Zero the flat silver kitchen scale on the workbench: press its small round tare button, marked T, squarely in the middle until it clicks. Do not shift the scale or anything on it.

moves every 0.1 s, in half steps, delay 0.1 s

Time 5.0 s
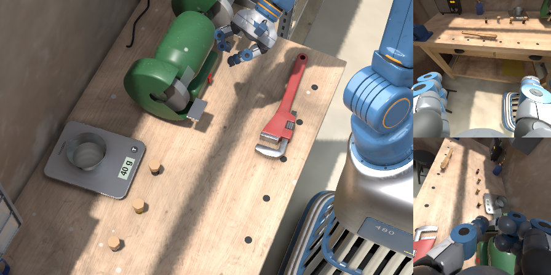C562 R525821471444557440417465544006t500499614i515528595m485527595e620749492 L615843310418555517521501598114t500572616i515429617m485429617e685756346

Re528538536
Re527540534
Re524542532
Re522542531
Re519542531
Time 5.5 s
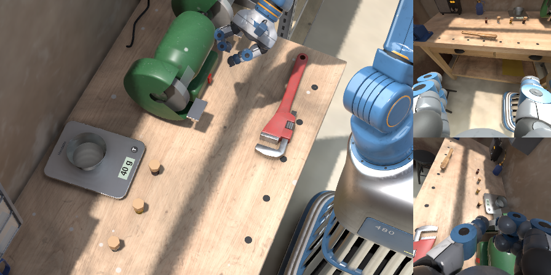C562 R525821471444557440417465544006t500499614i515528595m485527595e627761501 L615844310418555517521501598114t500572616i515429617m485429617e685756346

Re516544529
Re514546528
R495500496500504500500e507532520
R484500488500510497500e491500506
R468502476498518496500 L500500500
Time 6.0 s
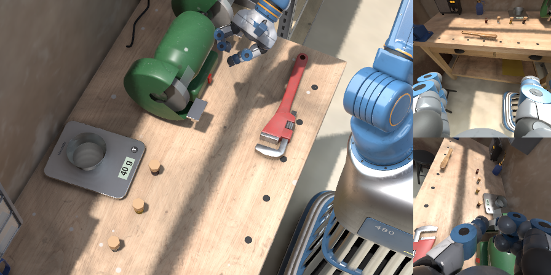C562 R524820471443557441418465546006t500499614i515528595m485527595e629769507 L615843311418555517521501598114t500572616i515429617m485429617e685756346

R453506463499528494500
R446508458499534494500
R443508456499534494500
R443510456499534494500
R444514454499536494500
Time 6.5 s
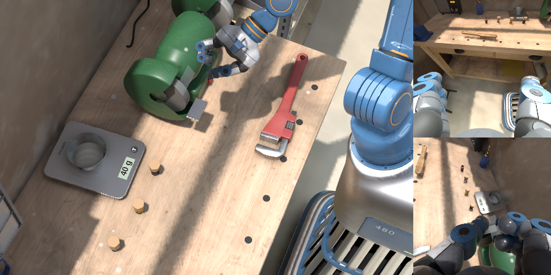C562 R510822461432560458432470567006t500499614i515528595m485527595e612753499 L615843311418555517521501598114t500572616i515429617m485429617e685756346

R447518454499536494500
R450520453499536494500
R449522455499536494500
R450526456499536494500
R451532455499536494500
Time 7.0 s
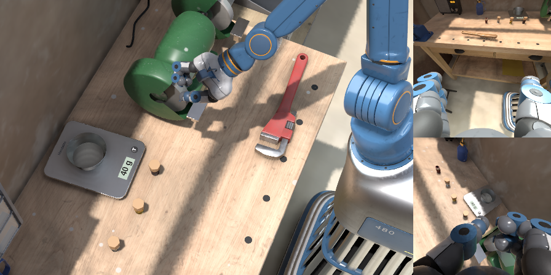C562 R496828448425564481456474586006t500499614i515528595m485527595e586740478 L615843311418555517521501598114t500572616i515429617m485429617e685756346

R456538455499536494500
R462542457499534494500
R468550462499534494500
R471556469498534493500
R476562475498534493500e438530378
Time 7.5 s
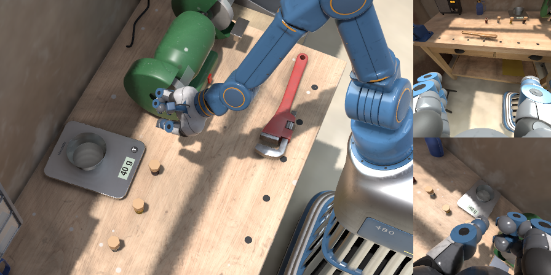C562 R485840436427568505486477596006t500499614i515528595m485527595e563739444 L615843311418555517521501598114t500572616i515429617m485429617e685756346

R483566483499536494500e444540390
R486570492499536494500e451548397
R486570499499534494500
R487570508499534494500
R486568512498534493500
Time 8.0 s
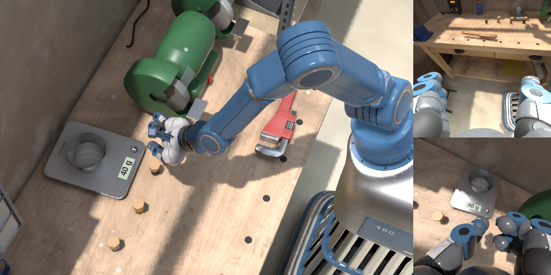C562 R480859433436572527517478596006t500499614i515528595m485527595e550753417 L615843310418555517521501598114t500572616i515429617m485429617e685756346

R483566520498534493500
R481558523499532494500
R480548520499528494500
R483538517498522496500
R488526516500516497500
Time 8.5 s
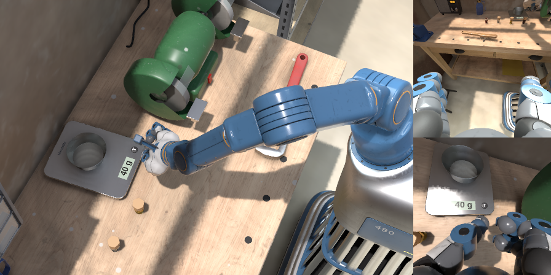C562 R474875438451576543543478588006t500499614i515528595m485527595e542770403 L615843310418555517521501598114t500572616i515429617m485429617e685756346

R493514512498510499500
hold
R500500500
hold
R500500500
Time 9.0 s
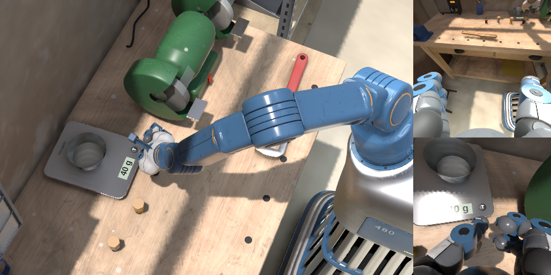C562 R473878440454577545548478585006t500499614i515528595m485527595e539772405 L615843310418555517521501598114t500572616i515429617m485429617e685756346

hold
hold
R490504510
R479510522
R474518528
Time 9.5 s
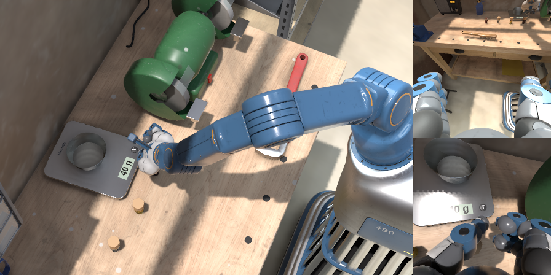C562 R472879442454576545548478585006t500499614i515528595m485527595e538773406 L615843310418555517521501598114t500572616i515429617m485429617e685756346

R474522528
R482524521
R490524510
R495520504e494524488
R499516502e497520488
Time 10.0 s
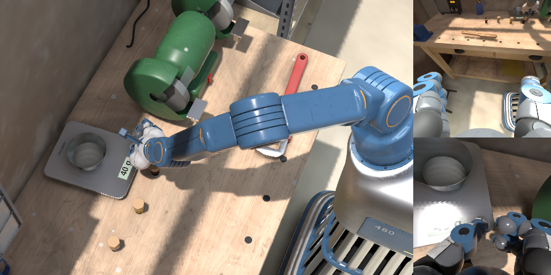C562 R467885447454577545548478585006t500499614i515528595m485527595e533781406 L615843310418555517521501598114t500572616i515429617m485429617e685756346

R500512500e499516487
R500508500e499510494
R502506501e498506499
Re498504499
Rt500498501
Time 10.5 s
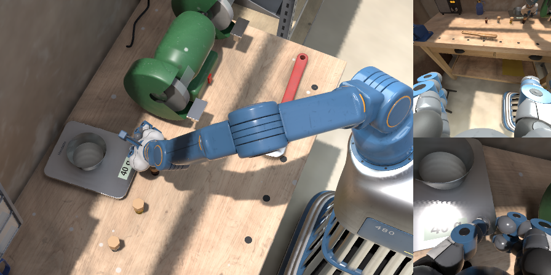C562 R466887447454576545548479585005t500500614i515528595m485527595e533783405 L615843310418555517521501598114t500572616i515429617m485429617e685756346

hold
R502502501
R502488501
R504466498t500498502
R511436491
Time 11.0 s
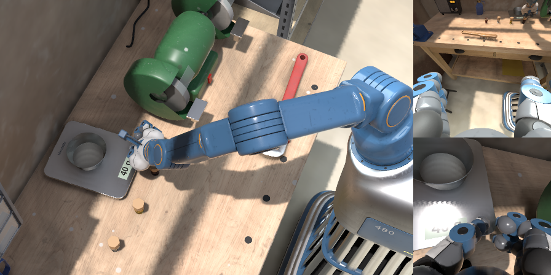C562 R467884447454576545548479585006t500499614i515528595m485527595e534779407 L615843310418555517521501598114t500572616i515429617m485429617e685756346

R520414483t500500501
R529408474
R536416467t500501499
R535436469
R529456474
